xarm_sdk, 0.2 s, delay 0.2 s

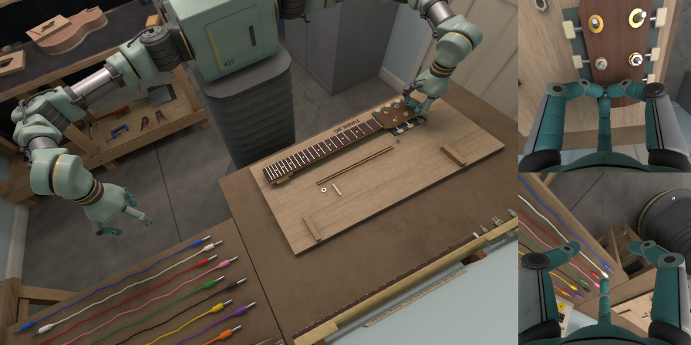R 420 -483 165, 0 0 -100, -36 93 0, 80, tips 0 -48 147, 42 24 147, -42 24 147. L 431 476 51, -4 -8 -100, -91 -40 7, 7, tips 0 12 133, 10 -5 132, -11 -6 132. Base. Camera 825 -177 739, -53 9 -84, 41 90 -16
right.set_servo_cartesian([420.2, -483.1, 164.7, -179.9, 0.2, -158.9])
right.set_gripper_position(478)
right.move_thumb(0.0, -47.8, 146.5)
right.move_index(41.6, 23.9, 146.7)
right.move_middle(-41.8, 24.0, 146.8)
left.set_servo_cartesian([430.8, 476.3, 51.4, 176.2, -3.4, -66.2])
left.set_gripper_position(44)
left.move_thumb(0.0, 11.7, 132.6)
left.move_index(10.0, -5.1, 132.5)
left.move_middle(-10.6, -6.1, 132.0)
base.move(0.0, 0.0, 0.0)

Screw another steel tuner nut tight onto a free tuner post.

right.set_servo_cartesian([420.3, -482.8, 164.7, -179.9, 0.2, -158.9])
right.set_gripper_position(477)
right.move_thumb(0.0, -48.0, 146.5)
right.move_index(42.0, 24.0, 146.7)
right.move_middle(-41.7, 23.7, 146.8)
left.set_servo_cartesian([430.4, 475.6, 49.2, 176.4, -3.8, -71.2])
left.set_gripper_position(0)
left.move_thumb(0.0, 5.7, 128.9)
left.move_index(2.7, -1.2, 127.0)
left.move_middle(-2.7, -0.5, 126.4)
